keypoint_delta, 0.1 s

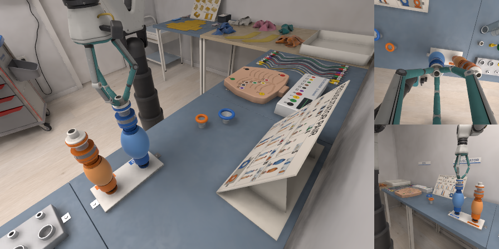R -191 245 385, 1 100 0, -91 0 -41, 15, tips 0 -14 198, 12 7 198, -11 7 198. Base. Camera 540, -4 67 74, 100 6 0

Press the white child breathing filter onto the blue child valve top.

R501500497485501496512500508t500515495i480488492m519488492 B500500500
